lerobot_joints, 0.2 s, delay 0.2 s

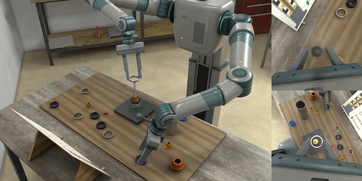R joints 113 36 -108 120 -87 57 29, 565 -64 1132, 23 32 -92, 82 -57 0, 51. L joints 82 29 -92 62 -84 60 -25, 816 183 949, 22 -32 -92, -82 -57 0, 77. Torso joints 787. Base. Camera 1461 748 1913, -60 -54 -58, -65 76 -4
{"right_j1.pos": 112.9, "right_j2.pos": 36.0, "right_j3.pos": -107.5, "right_j4.pos": 120.1, "right_j5.pos": -87.3, "right_j6.pos": 57.3, "right_j7.pos": 29.1, "right_grip.pos": 40, "left_j1.pos": 81.5, "left_j2.pos": 29.0, "left_j3.pos": -91.6, "left_j4.pos": 61.6, "left_j5.pos": -84.4, "left_j6.pos": 60.3, "left_j7.pos": -25.4, "left_grip.pos": 60, "t1.pos": 786.9, "forward.pos": 0.0, "left.pos": 0.0, "turn_left.pos": 0.0}

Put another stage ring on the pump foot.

{"right_j1.pos": 110.3, "right_j2.pos": 35.7, "right_j3.pos": -108.8, "right_j4.pos": 120.5, "right_j5.pos": -91.2, "right_j6.pos": 55.9, "right_j7.pos": 30.7, "right_grip.pos": 32, "left_j1.pos": 80.5, "left_j2.pos": 28.6, "left_j3.pos": -91.6, "left_j4.pos": 60.6, "left_j5.pos": -84.5, "left_j6.pos": 59.5, "left_j7.pos": -26.2, "left_grip.pos": 60, "t1.pos": 786.8, "forward.pos": 0.0, "left.pos": 0.0, "turn_left.pos": 0.0}
